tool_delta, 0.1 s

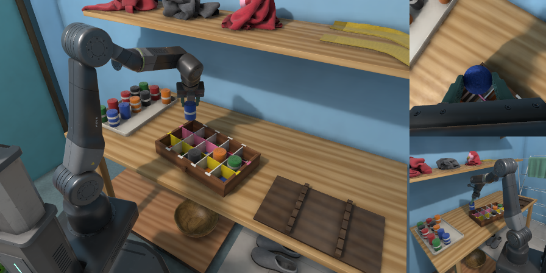R -59 589 1036, -5 90 42, 99 0 11, 51. Base. Camera 768, 0 60 80, 100 -1 0

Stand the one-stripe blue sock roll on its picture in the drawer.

R484509498500500500485 B500500500
